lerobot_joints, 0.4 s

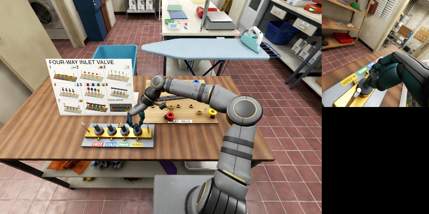R joints 30 61 81 95 -12 65 -57, 354 272 959, -34 5 -94, -27 95 15, 12, tips 12 26 104, 20 50 105, 6 52 106. Torso joints 510. Base. Camera 18 159 1479, 65 1 -76, 1 -100 0
{"j1.pos": 30.1, "j2.pos": 61.0, "j3.pos": 81.1, "j4.pos": 94.6, "j5.pos": -12.3, "j6.pos": 65.3, "j7.pos": -56.9, "grip.pos": 15, "thumb_x.pos": 12.4, "thumb_y.pos": 26.1, "thumb_z.pos": 104.2, "index_x.pos": 19.9, "index_y.pos": 49.6, "index_z.pos": 104.8, "middle_x.pos": 5.7, "middle_y.pos": 51.8, "middle_z.pos": 105.5, "t1.pos": 510.4, "forward.pos": 0.0, "left.pos": 0.0, "turn_left.pos": 0.0}

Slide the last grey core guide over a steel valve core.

{"j1.pos": 30.0, "j2.pos": 61.4, "j3.pos": 80.6, "j4.pos": 95.0, "j5.pos": -12.5, "j6.pos": 64.7, "j7.pos": -57.2, "grip.pos": 0, "thumb_x.pos": 13.1, "thumb_y.pos": 27.7, "thumb_z.pos": 103.4, "index_x.pos": 19.7, "index_y.pos": 48.8, "index_z.pos": 104.6, "middle_x.pos": 5.9, "middle_y.pos": 50.9, "middle_z.pos": 104.6, "t1.pos": 510.3, "forward.pos": 0.0, "left.pos": 0.2, "turn_left.pos": 0.0}
